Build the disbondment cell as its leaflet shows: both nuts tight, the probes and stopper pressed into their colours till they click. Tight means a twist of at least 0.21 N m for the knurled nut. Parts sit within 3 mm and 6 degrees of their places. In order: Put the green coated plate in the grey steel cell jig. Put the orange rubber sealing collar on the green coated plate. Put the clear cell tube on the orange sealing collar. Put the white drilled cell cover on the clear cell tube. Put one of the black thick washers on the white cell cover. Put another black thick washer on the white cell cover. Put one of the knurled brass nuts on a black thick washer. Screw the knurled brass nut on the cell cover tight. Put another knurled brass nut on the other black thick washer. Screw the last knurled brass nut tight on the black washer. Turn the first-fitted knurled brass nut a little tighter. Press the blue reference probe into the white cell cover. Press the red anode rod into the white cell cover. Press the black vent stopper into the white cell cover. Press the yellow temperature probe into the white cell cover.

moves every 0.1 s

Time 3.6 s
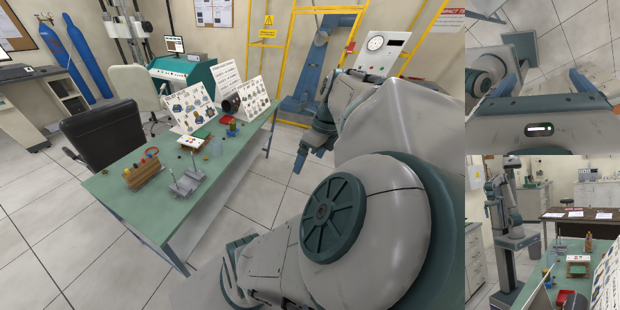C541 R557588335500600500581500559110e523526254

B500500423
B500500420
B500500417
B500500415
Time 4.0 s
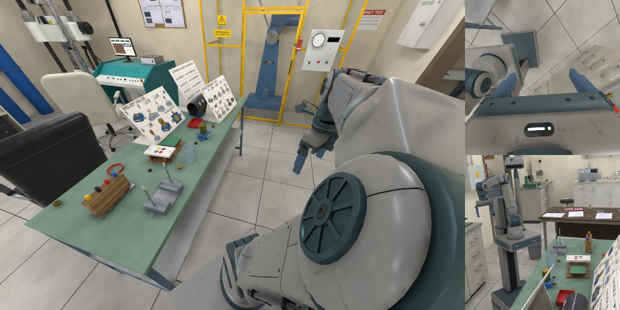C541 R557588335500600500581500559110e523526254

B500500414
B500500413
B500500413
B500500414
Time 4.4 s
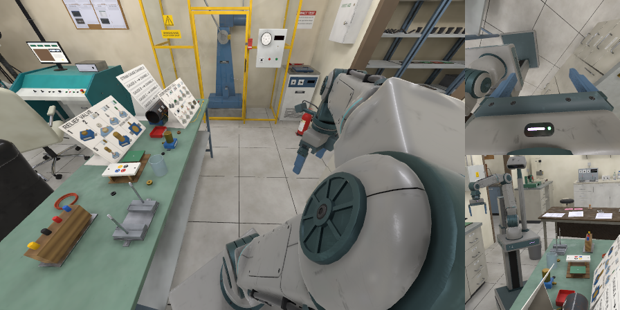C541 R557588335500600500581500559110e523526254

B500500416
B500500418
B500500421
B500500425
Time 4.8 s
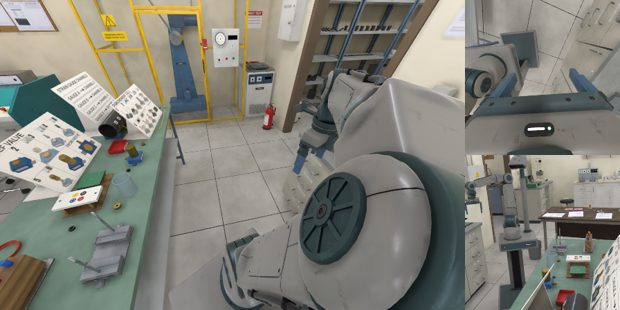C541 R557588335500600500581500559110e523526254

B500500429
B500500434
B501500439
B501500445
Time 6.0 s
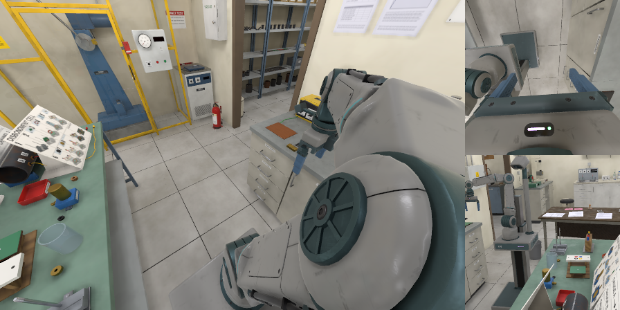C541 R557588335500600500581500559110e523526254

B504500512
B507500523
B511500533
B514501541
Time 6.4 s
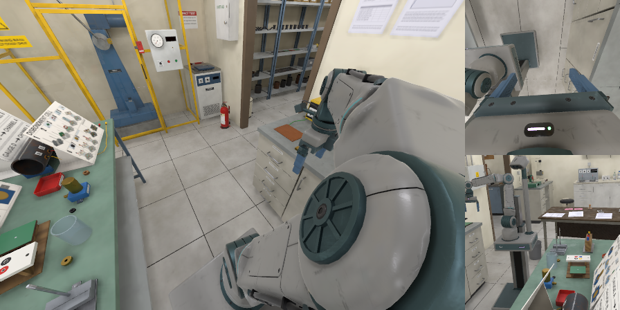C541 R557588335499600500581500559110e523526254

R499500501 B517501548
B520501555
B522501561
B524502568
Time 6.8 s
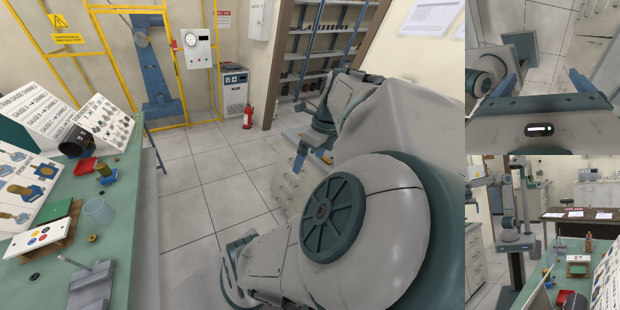C541 R557588335500600500581500559110e523526254

R499500500 B526502573
B528502576
B529502579
B529502582
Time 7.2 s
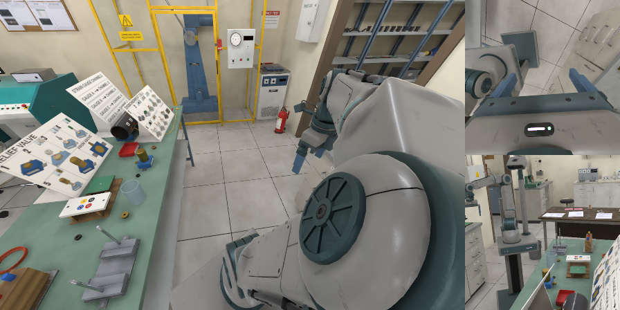C541 R557588335500600500581500559110e523526254

B529503584
B530503584
B530503582
B529503578
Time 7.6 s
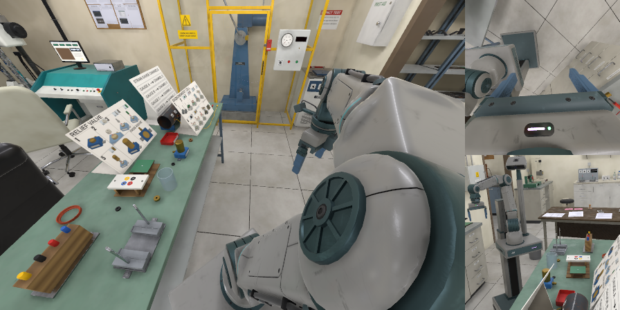C541 R557588335500600500581500559110e524526252

B527502575
B525502571
B524502567
B522502562
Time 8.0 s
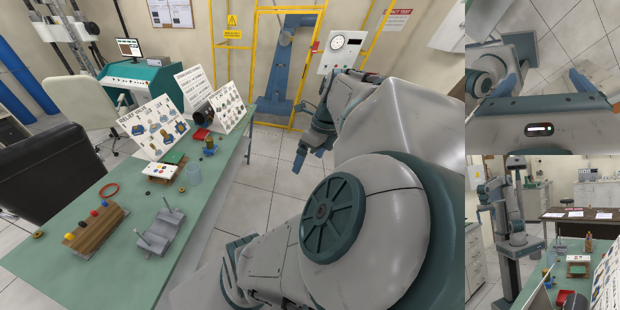C541 R557588335500600500581500559110e523526253

B520502554
B517501547
B514501540
B511501531
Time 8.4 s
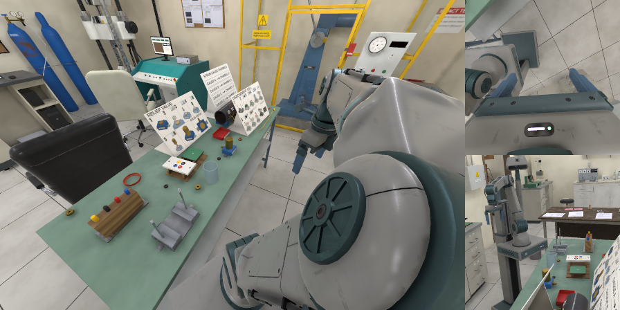C541 R557588335500600500581500559110e523526253

R501500499 B508501523
B505501514
hold
hold
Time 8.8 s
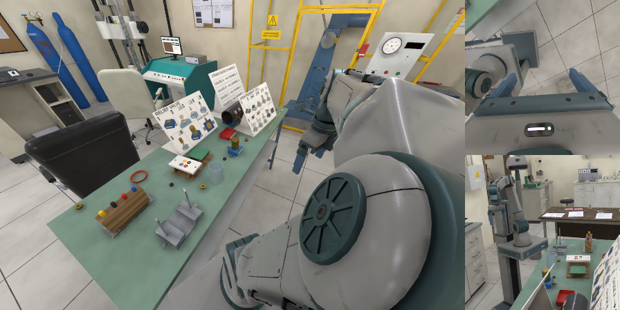C541 R557588335500600500581500559110e523526254

hold
hold
R489505509500503500500 B500500500
R478510518500506500500
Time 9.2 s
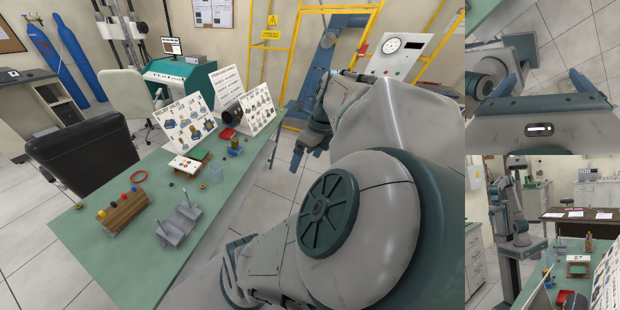C541 R554589338500600500583500556110e522526255

R467515527500508500500
R462518531500510500500
R460519533500511500500
R459519534500511500500
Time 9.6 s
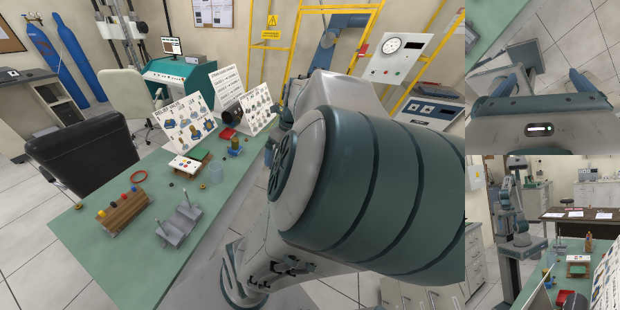C541 R538597351500600500590500544110e519524265

R458520533501511500500
R458520533501511500500
R459519534501511500500
R459519535500511501500
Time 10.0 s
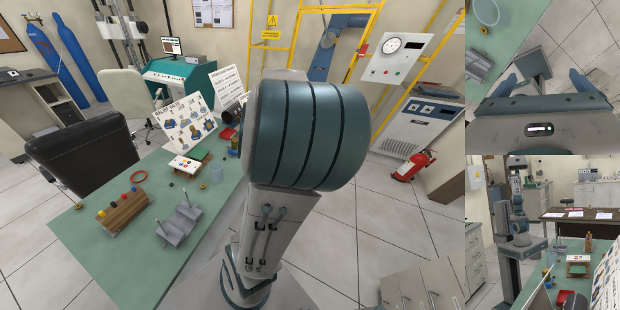C541 R520605365500600500596500528110e512523279

R459519534500511501500
R459519533501511500500
R458519534501511500500
R459519534501511500500
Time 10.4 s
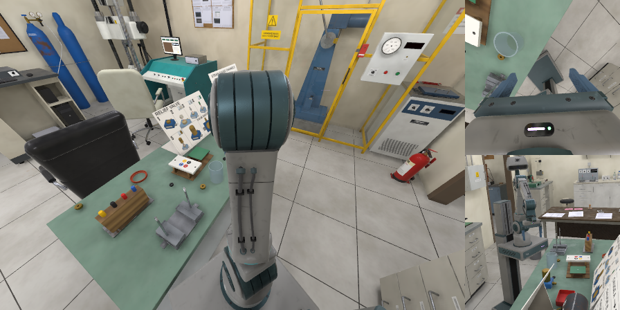C541 R502614379500600500599500512110e504524295

R459519534501511500500
R459519534501511500500
R459519534501511501500
R459519534501511501500
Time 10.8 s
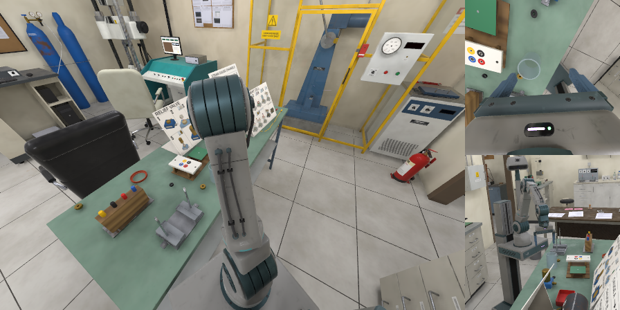C541 R487621392500600500600500497110e493530310

R459519533500511500500
R459519533500511500500
R459520534501511500500
R459520534501511500500
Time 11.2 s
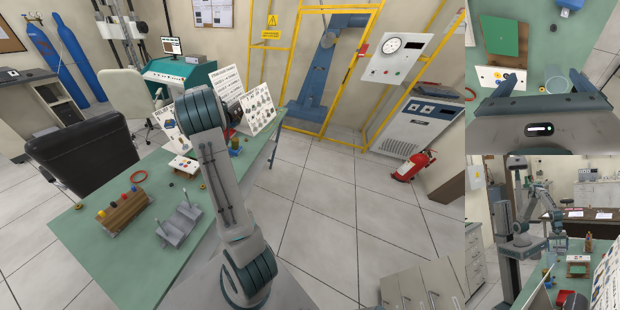C541 R469629406500600499598500480110e481540324

R459520533501511500500
R459522533501511500500
R460523533501511501500
R462525532501511501500
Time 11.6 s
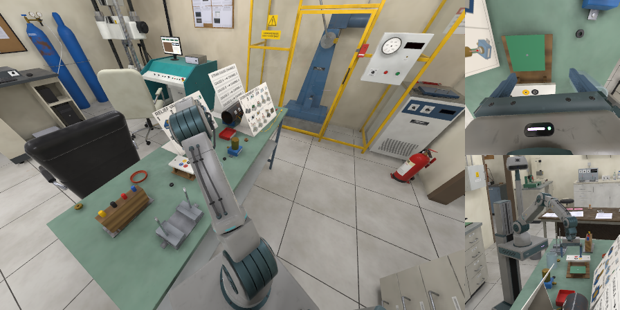C541 R450640422500600499593500462110e471556338

R467526528501510500500
R472526523501508500500
R482523515501506501500
R493518508501504501500
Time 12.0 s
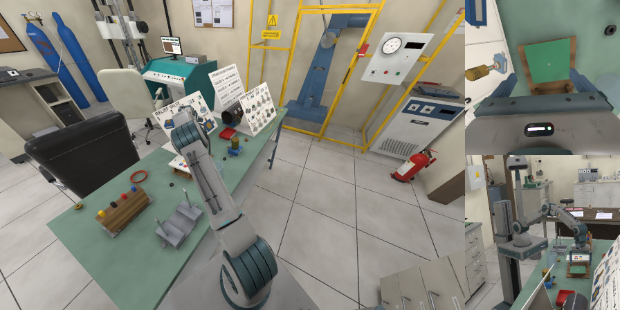C541 R440651430500600500588500452110e465572347

R498509503
R499503500500500500500
hold
hold
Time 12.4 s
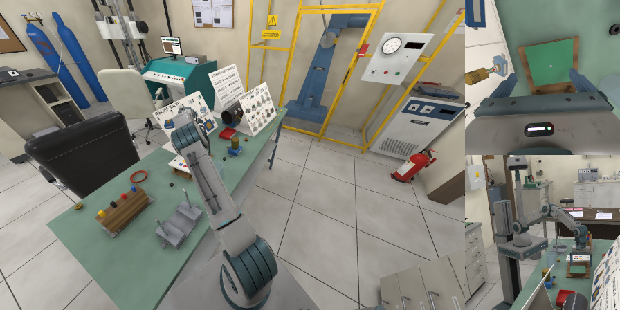C541 R439652430500600500587500451110e464574348

R508506497500496500500
R514512494500493500500
R513510495500494500500
R508506497e499497497
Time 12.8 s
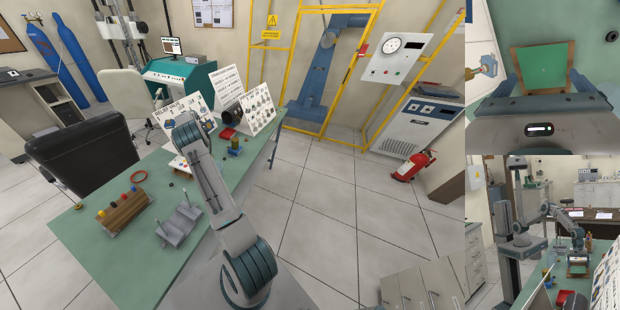C541 R443656428500600500591500458110e465572347

R503504499500499500500
R500505499
R501510500
R501515500
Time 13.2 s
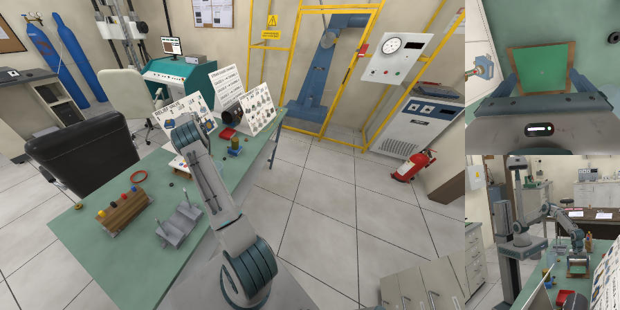C541 R444660428500600500591500458110e465572347

R500511500
R500504500
hold
R500500500500500500460
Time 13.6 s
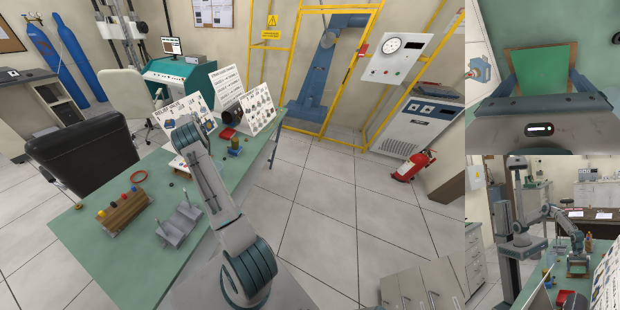C541 R444661428500600500591500458105e464573348

R500500500500500500460
R500500500500500500490
R500500500500500500490
R500500500500500500490
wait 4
R500493500
R500483499
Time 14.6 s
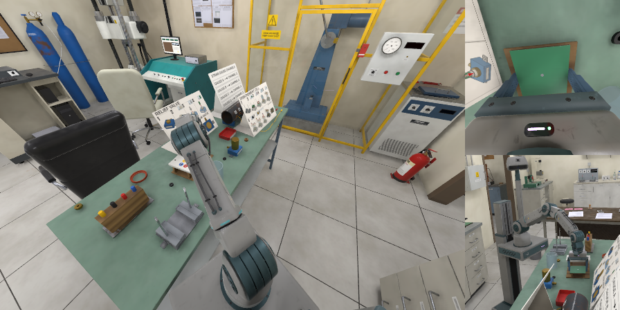C541 R444660428500600499591500458100e465573347

R497468495
R494456487
R488453476501501500500
R483457467
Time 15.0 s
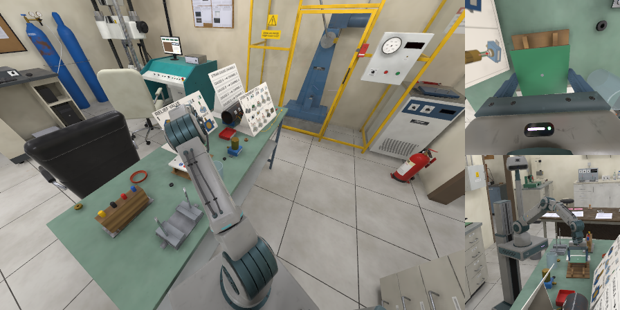C541 R440644421500600501591501458100e465564340

R479465460500501500500
R478470456
R479473454
R480474452500501500500
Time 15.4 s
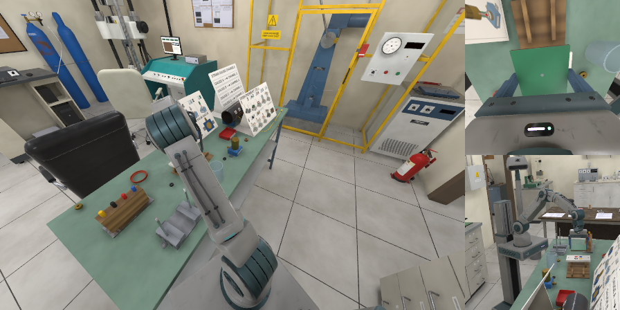C541 R432632402500600500590500457100e463550325

R482475451
R485475450500501500500
R489475450500501500500
R493475449499501500500
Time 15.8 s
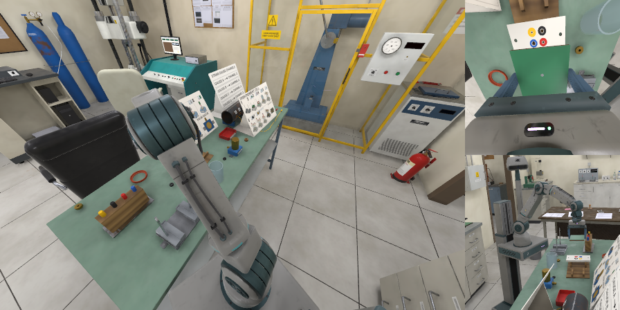C541 R426622381500600501590500456100e467539309

R498475449499501500500
R502474449
R506474449500501500500
R509475449500501500500
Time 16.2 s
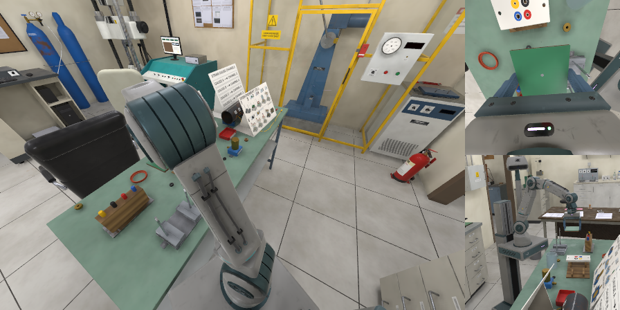C541 R427612359500600501589500454100e478529294

R513476450
R517477451499501500500
R519482452
R519489455500501500500
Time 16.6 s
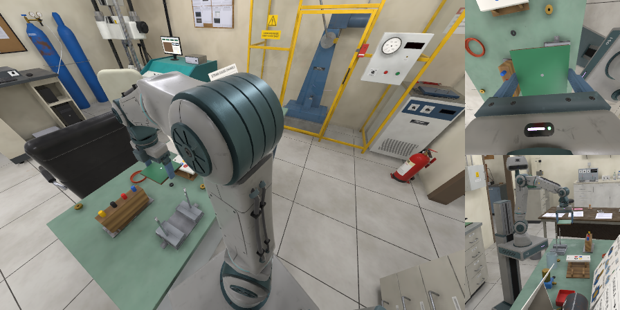C541 R434604338500600500588500453100e496524283

R516501462
R513513470
R510529476499501500500
R508541479
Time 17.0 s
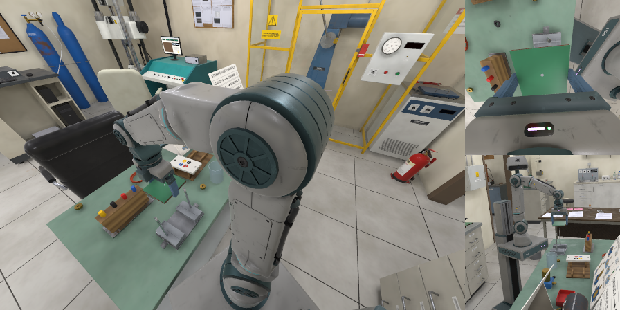C541 R440613326500600500588500452100e507522279

R507549485
R504552491
R502553496500501500500
R501553498
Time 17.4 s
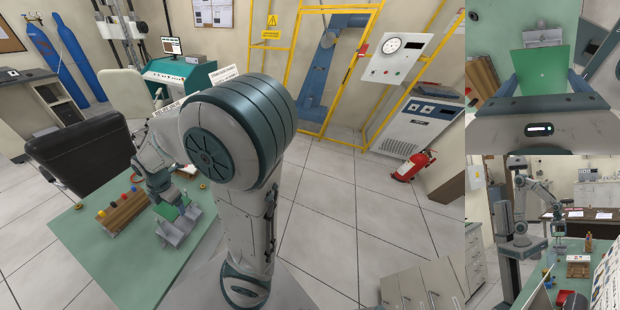C541 R441636322500600500587500451100e500523281

R500551499
R500546500
R501536501e465509508
R501525501e473508505
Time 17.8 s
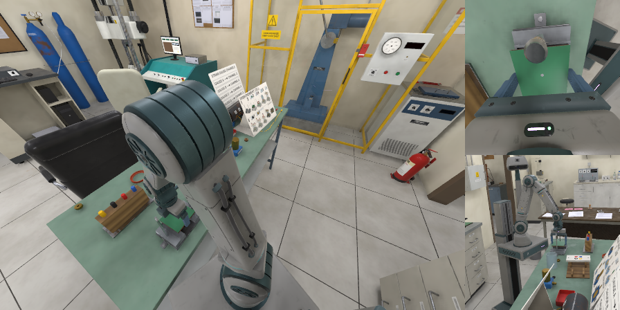C541 R441655322500600500587500451100e483527286

R500512500e486505503
R500503500e497502502
Re501500500
hold
hold
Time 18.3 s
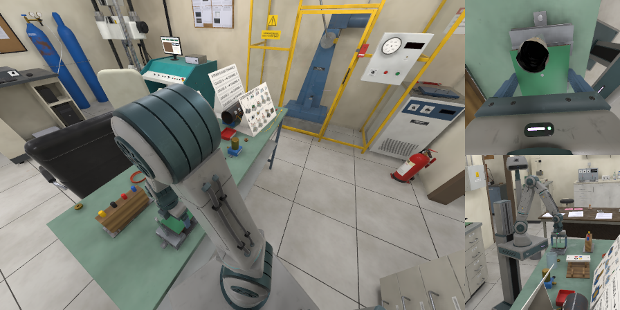C541 R441657322500600500587500451100e479528287

R502499499
R503501497
R502502497
R501503499
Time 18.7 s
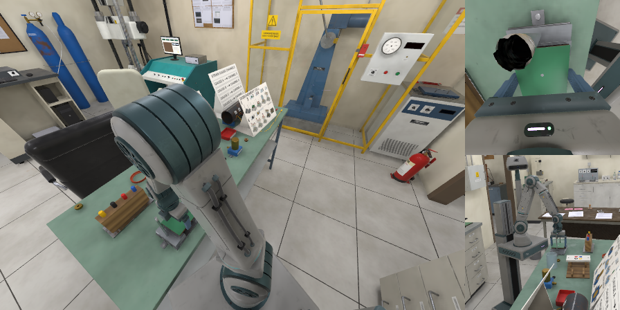C541 R442658321500600500587500451100e479528287

R500504500
R500504500
R500504500
R501503500
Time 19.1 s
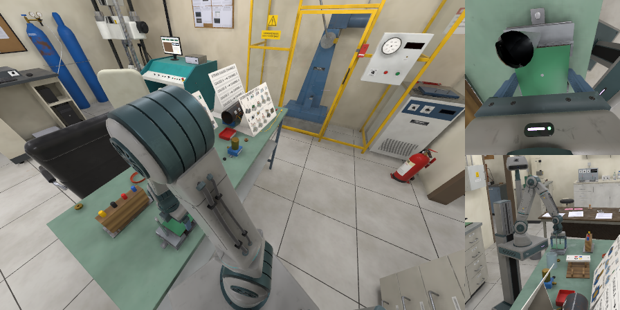C541 R442661321500600500587500451100e477529288

hold
hold
R500498500500500500500
hold
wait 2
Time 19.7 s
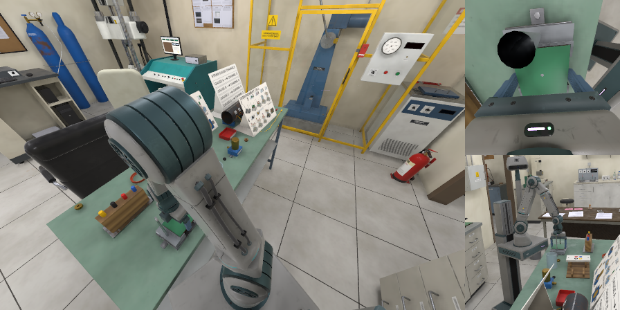C541 R442661321501600499587499451100e477529288

R500500500500500500510
hold
hold
hold
